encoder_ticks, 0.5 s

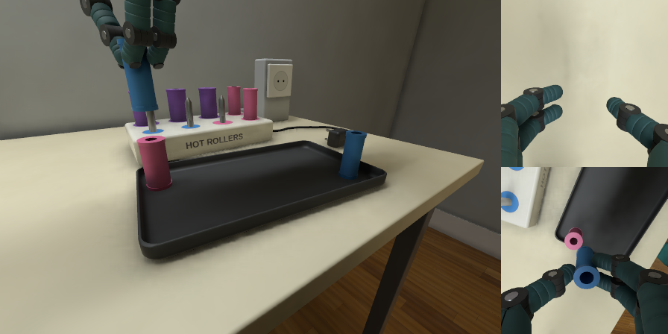R joints 115 55 -61 114 103 -101 -117, 424 -83 958, -1 -1 -100, -92 -39 2, 16, tips 0 -17 145, 12 16 147, -12 16 146. L joints 92 82 -43 114 -79 104 57, 454 269 950, 0 -2 -100, 100 0 0, 46, tips 0 32 146, 12 -31 147, -12 -31 147. Torso joints 382. Base. Head -33 24. Camera 172 -51 939, 77 -50 -41, -55 -84 0
3353,2679,1353,3345,3225,895,722,16,0,-17,145,12,16,147,-12,16,146,3095,2977,1560,3351,1152,3227,2697,46,0,32,146,12,-31,147,-12,-31,147,382,0,0,2048,1672,2320

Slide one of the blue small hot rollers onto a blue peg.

3409,2669,1291,3140,3213,894,628,1,0,-10,142,12,10,145,-12,11,144,3096,2977,1561,3350,1153,3228,2697,46,0,32,146,12,-31,147,-12,-31,147,381,0,0,2048,1672,2320
